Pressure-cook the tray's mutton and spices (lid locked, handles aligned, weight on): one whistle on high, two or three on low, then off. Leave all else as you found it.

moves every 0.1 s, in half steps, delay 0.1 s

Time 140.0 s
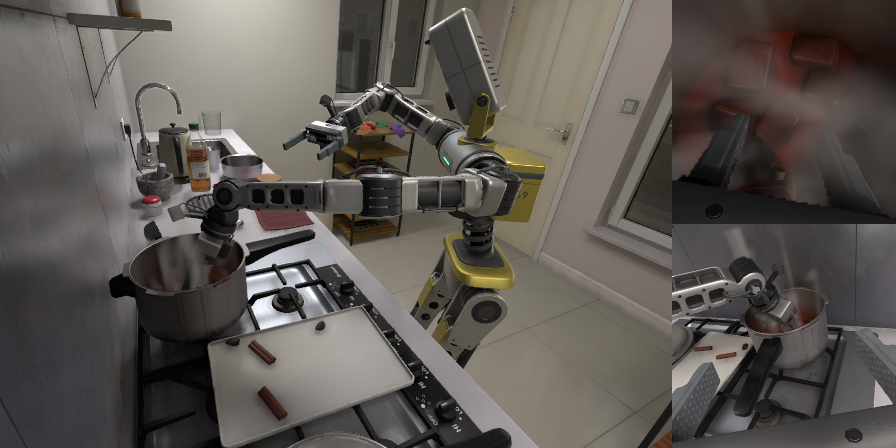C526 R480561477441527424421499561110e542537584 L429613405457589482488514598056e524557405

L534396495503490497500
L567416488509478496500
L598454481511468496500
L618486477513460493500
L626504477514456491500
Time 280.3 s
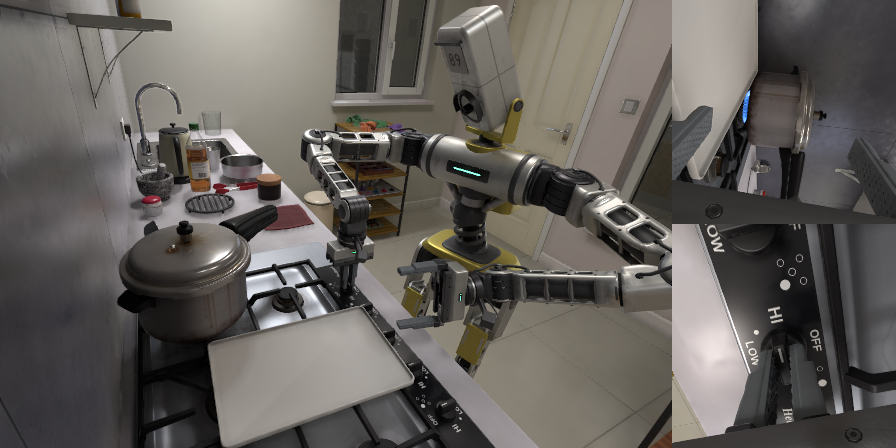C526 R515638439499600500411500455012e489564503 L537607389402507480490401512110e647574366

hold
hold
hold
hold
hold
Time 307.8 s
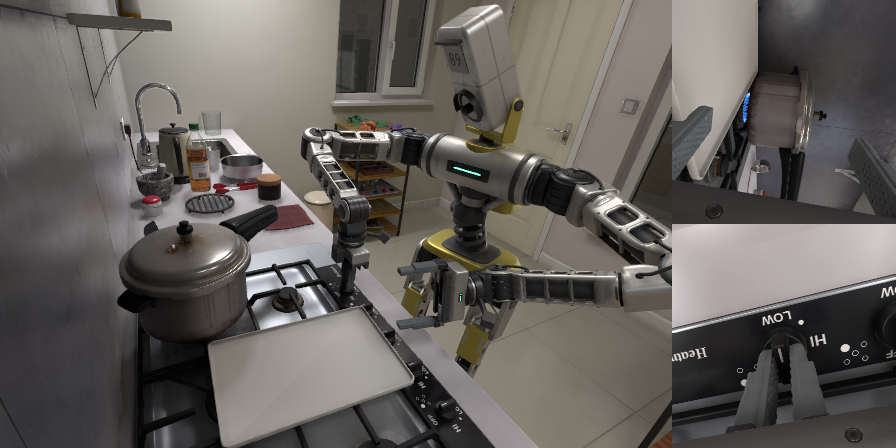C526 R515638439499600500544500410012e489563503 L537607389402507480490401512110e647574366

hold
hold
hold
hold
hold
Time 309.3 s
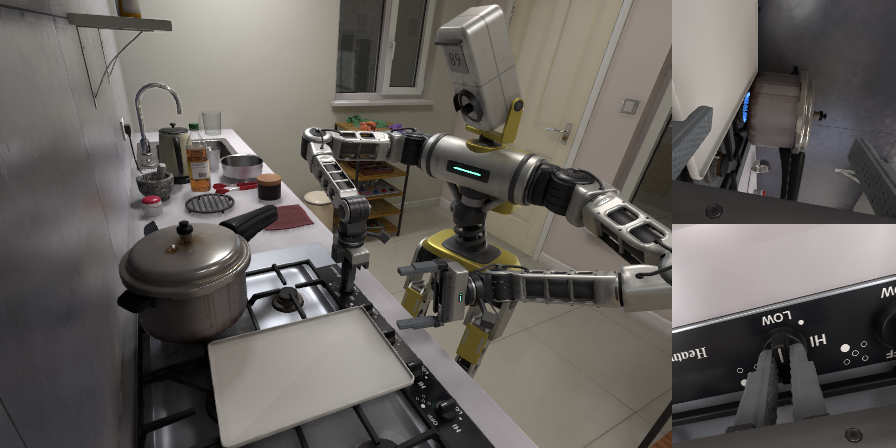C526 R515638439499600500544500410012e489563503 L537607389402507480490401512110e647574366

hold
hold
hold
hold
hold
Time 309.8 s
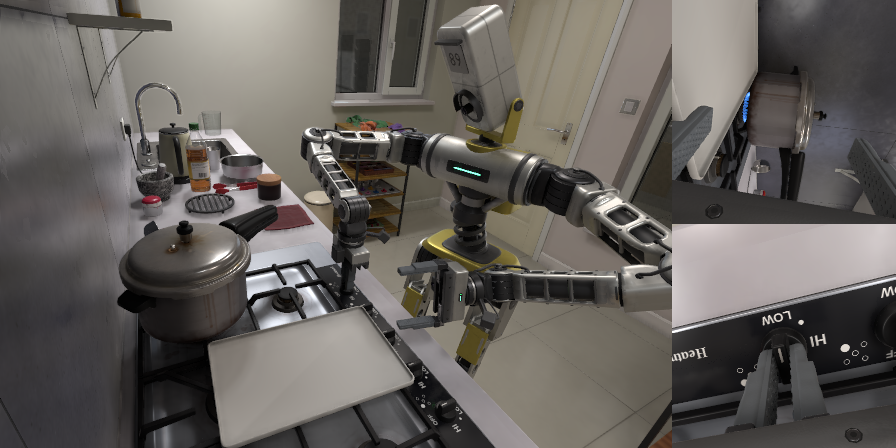C526 R515638439499600500544500410012e489563503 L537607389402507480490401512110e647574366

hold
hold
hold
hold
hold
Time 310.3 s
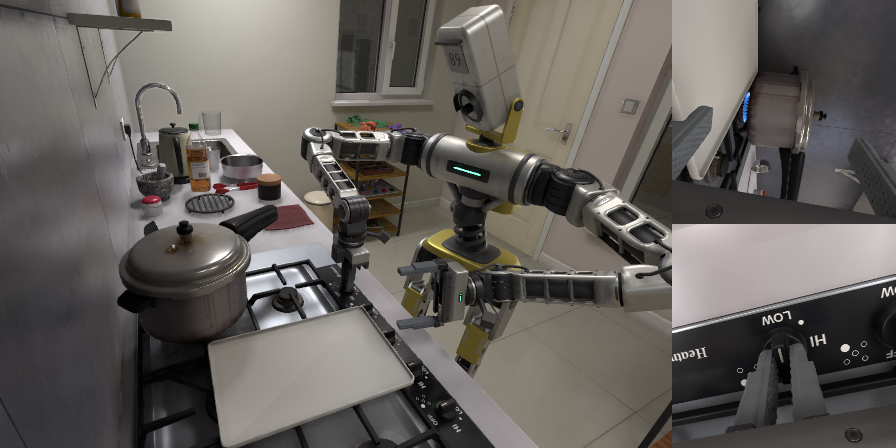C526 R515638439499600500544500410012e489563503 L537607389402507480490401512110e647574366

hold
hold
hold
hold
hold
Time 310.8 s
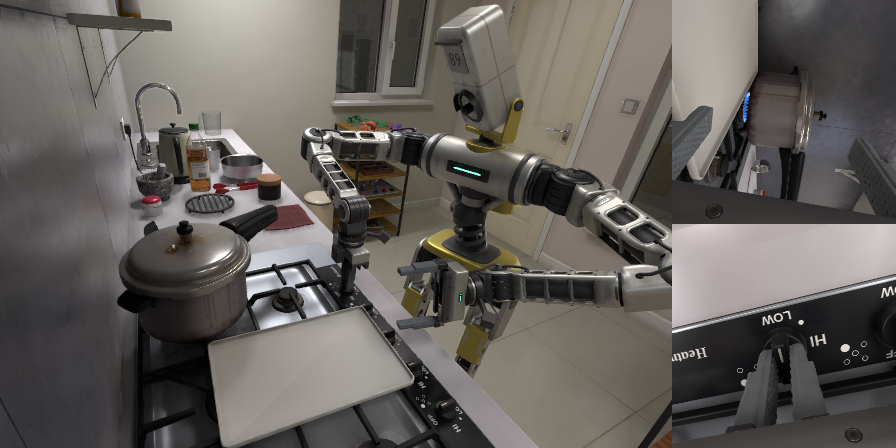C526 R515638439499600500544500410012e489563503 L537607389402507480490401512110e647574366

hold
hold
hold
hold
hold
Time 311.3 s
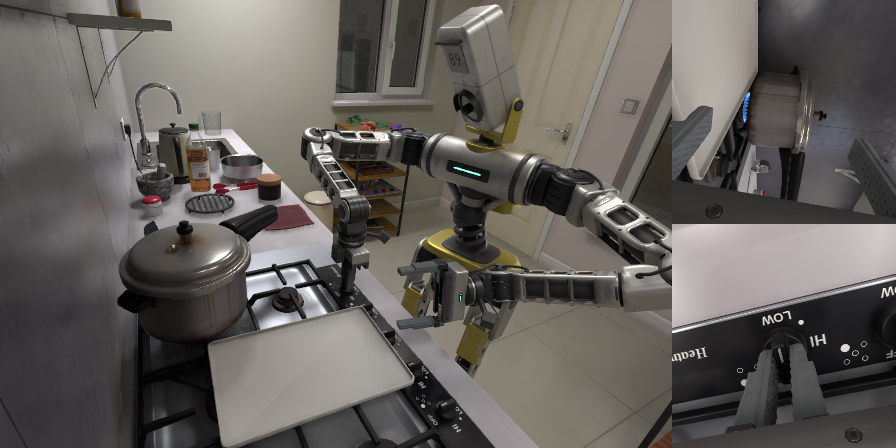C526 R515638439499600500544500410012e489563503 L537607389402507480490401512110e647574366

hold
hold
hold
hold
hold
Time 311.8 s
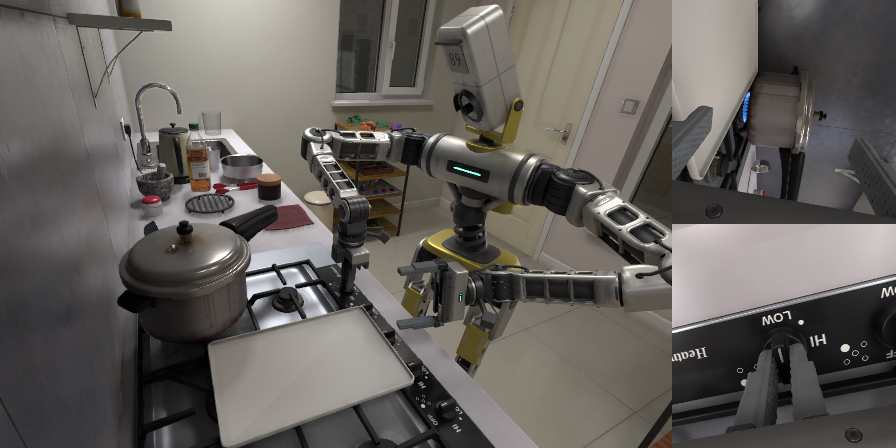C526 R515638439499600500544500410012e489563503 L537607389402507480490401512110e647574366

hold
hold
hold
hold
hold
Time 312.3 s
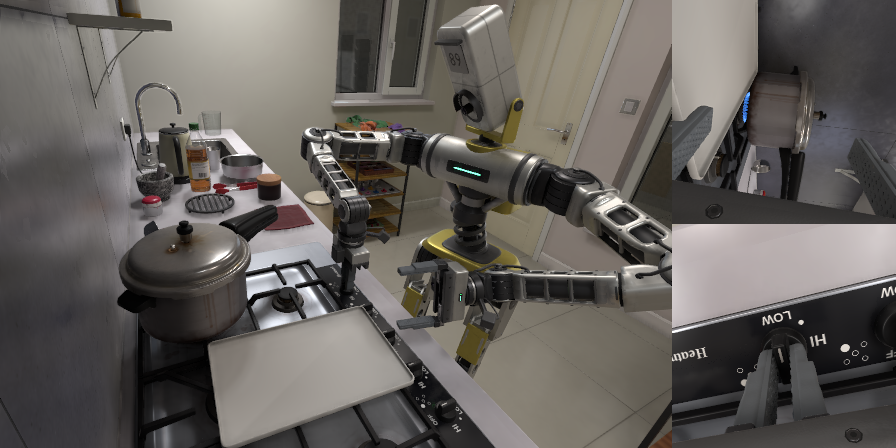C526 R515638439499600500544500410012e489563503 L537607389402507480490401512110e647574366

hold
hold
hold
hold
hold
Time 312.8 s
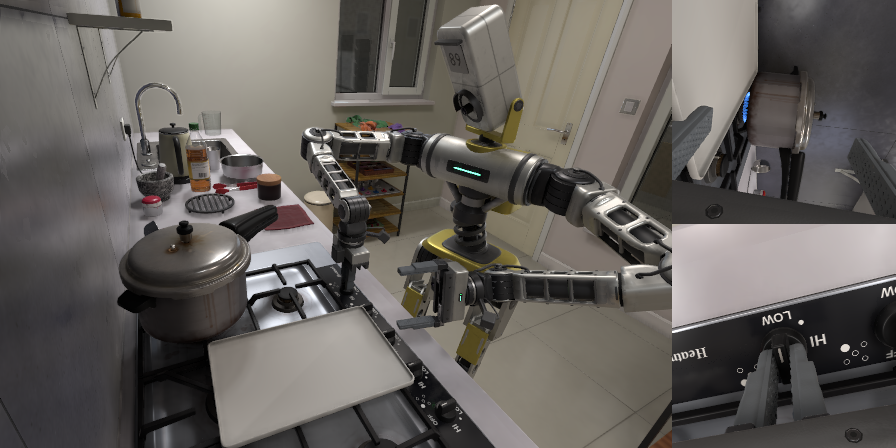C526 R515638439499600500544500410012e489563503 L537607389402507480490401512110e647574366

hold
hold
hold
hold
hold
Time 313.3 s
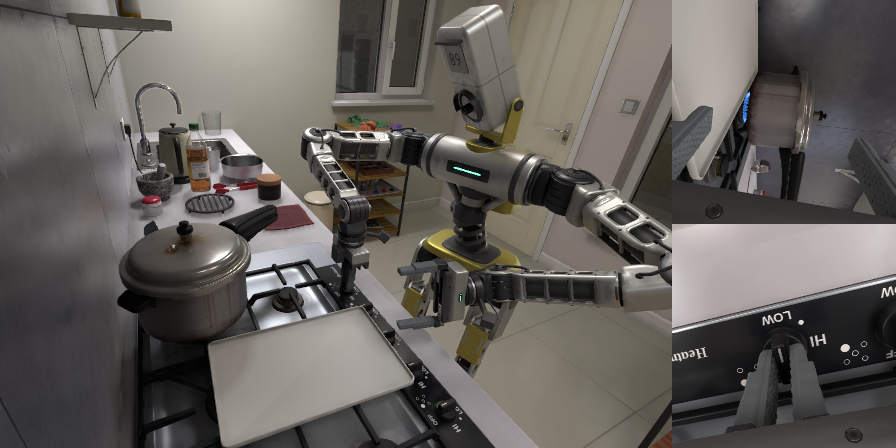C526 R515638439499600500544500410012e489563503 L537607389402507480490401512110e647574366

hold
hold
hold
hold
hold
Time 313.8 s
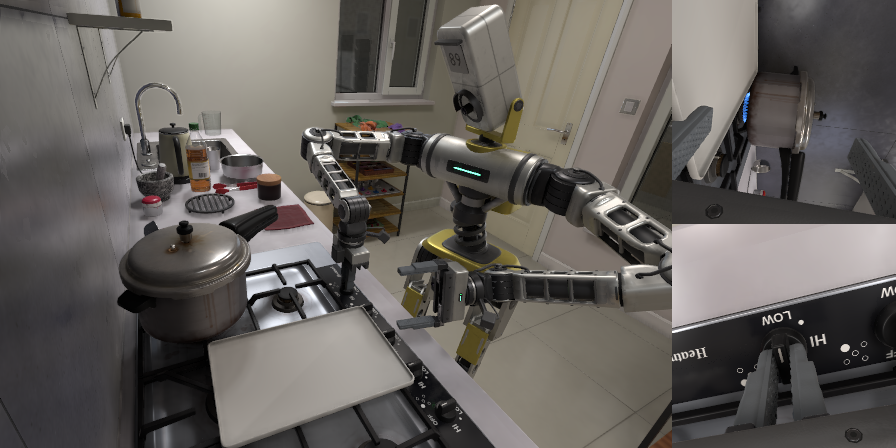C526 R515638439499600500544500410012e489563503 L537607389402507480490401512110e647574366

hold
hold
hold
hold
hold
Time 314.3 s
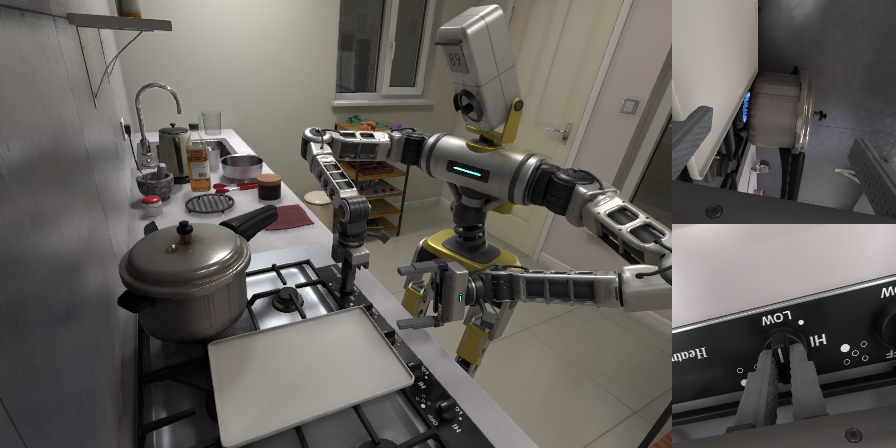C526 R515638439500600500544500410012e489563503 L537607389402507480490401512110e647574366

hold
hold
hold
hold
hold
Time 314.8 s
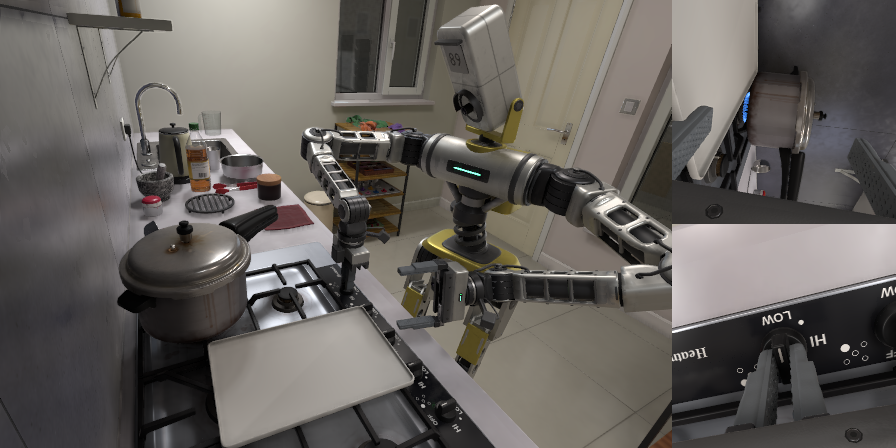C526 R515638439500600500544500410012e489563503 L537607389402507480490401512110e647574366

hold
hold
hold
hold
hold
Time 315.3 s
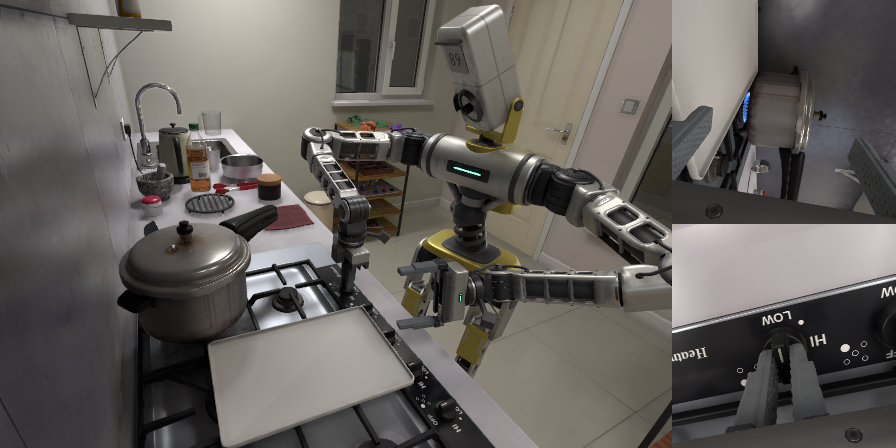C526 R515638439500600500544500410012e489563503 L537607389402507480490401512110e647574366

hold
hold
hold
hold
hold
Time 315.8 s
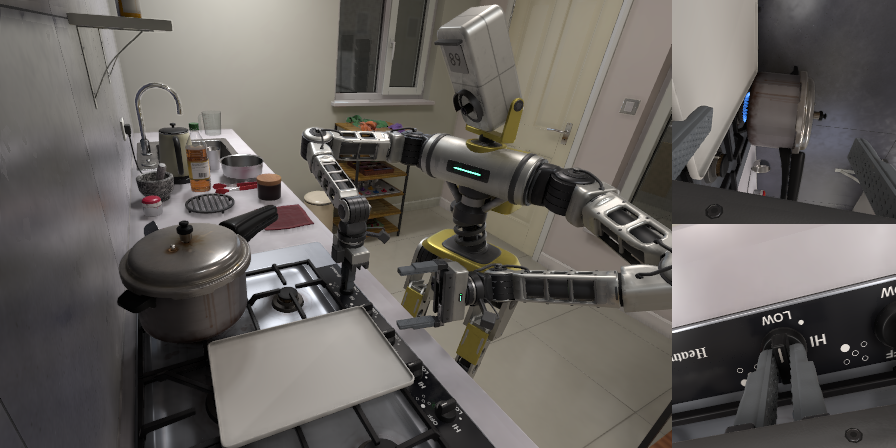C526 R515638439500600500544500410012e489563503 L537607389402507480490401512110e647574366

hold
hold
hold
hold
hold
